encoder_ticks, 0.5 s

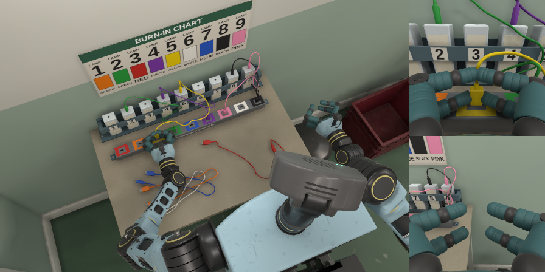R joints -49 27 16 125 53 7 67, 417 -361 978, 100 1 -9, 1 -100 0, 22, tips 19 -19 109, 19 19 109, -19 19 109, -19 -19 109. L joints 22 32 -65 76 103 49 37, 587 187 865, 100 -2 -3, -2 -100 1, 0, tips 19 5 107, 19 -5 107, -19 -13 108, -19 13 107. Torso joints 772. Base. Camera -38 223 2125, 39 -14 -91, -37 -93 -1
1487,2352,2228,3470,2652,2126,2809,22,19,-19,109,19,19,109,-19,19,109,-19,-19,109,2295,2410,1307,2909,3223,2606,2472,0,19,5,107,19,-5,107,-19,-13,108,-19,13,107,772,0,0,2048

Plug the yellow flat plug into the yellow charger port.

1473,2433,2169,3561,2630,1947,2793,22,19,-19,109,19,19,109,-19,19,109,-19,-19,109,2271,2438,1310,2961,3229,2616,2455,27,19,24,110,19,-19,109,-19,-20,109,-19,21,110,772,0,0,2048
